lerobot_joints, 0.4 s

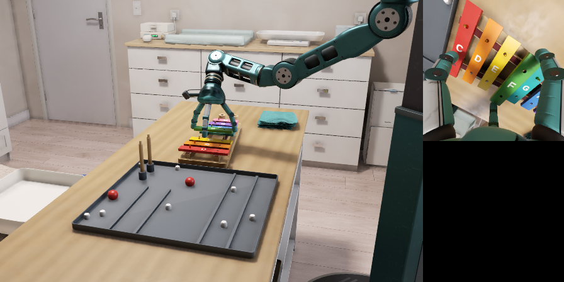R joints -31 51 49 51 -109 89, 474 358 871, -13 11 -99, 71 -69 -17, 148, tips 0 -78 154, 76 44 151, -76 44 150. Torso joints 625. Base. Camera -761 1054 1366, 81 -46 -35, -49 -87 0
{"j1.pos": -31.0, "j2.pos": 51.3, "j3.pos": 49.3, "j4.pos": 50.7, "j5.pos": -108.5, "j6.pos": 89.1, "grip.pos": 100, "thumb_x.pos": 0.0, "thumb_y.pos": -78.4, "thumb_z.pos": 154.1, "index_x.pos": 76.0, "index_y.pos": 43.9, "index_z.pos": 150.7, "middle_x.pos": -75.9, "middle_y.pos": 43.8, "middle_z.pos": 150.4, "t1.pos": 624.8, "forward.pos": 0.0, "left.pos": 0.0, "turn_left.pos": 0.0}

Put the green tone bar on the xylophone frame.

{"j1.pos": -31.1, "j2.pos": 51.4, "j3.pos": 45.8, "j4.pos": 49.3, "j5.pos": -106.5, "j6.pos": 86.5, "grip.pos": 93, "thumb_x.pos": 0.0, "thumb_y.pos": -78.5, "thumb_z.pos": 154.1, "index_x.pos": 65.4, "index_y.pos": 38.1, "index_z.pos": 154.9, "middle_x.pos": -66.2, "middle_y.pos": 38.1, "middle_z.pos": 154.8, "t1.pos": 624.8, "forward.pos": 0.0, "left.pos": 0.0, "turn_left.pos": 0.0}
